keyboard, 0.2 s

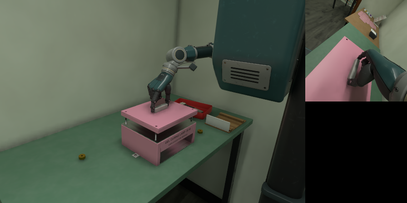R 40 344 831, -1 100 0, -69 0 -72, 50, tips 15 3 125, 14 91 125, 7 45 63, -10 43 56, -20 38 54. Camera 1322, 1 36 93, 100 -3 0

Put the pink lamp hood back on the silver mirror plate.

> a1 f4 w1 e1 x15
